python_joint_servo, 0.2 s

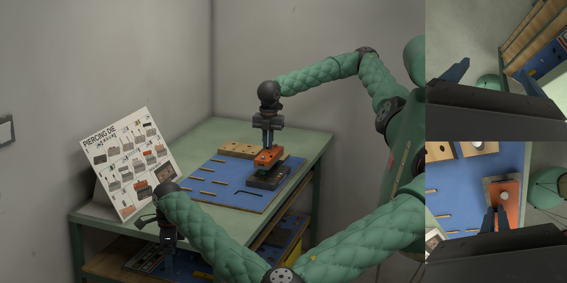R joints 29 99 -29 134 95 -84 -32, 484 -498 131, 0 0 -100, -95 32 0, 9. L joints 71 33 -75 95 74 -96 59, 814 91 -3, 0 0 -100, 0 -100 0, 110. Torso joints 586. Base. Camera 681 1643 960, 0 -94 -35, -100 0 0
right.servo_j([0.506, 1.724, -0.514, 2.333, 1.662, -1.473, -0.559])
right.gripper.move(0.009)
left.servo_j([1.238, 0.568, -1.303, 1.655, 1.293, -1.671, 1.035])
left.gripper.move(0.110)
torso.move(0.586)
base.move(0.000, 0.000, 0.000)

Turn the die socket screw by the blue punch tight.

right.servo_j([0.521, 1.720, -0.526, 2.332, 1.663, -1.478, -0.070])
right.gripper.move(0.000)
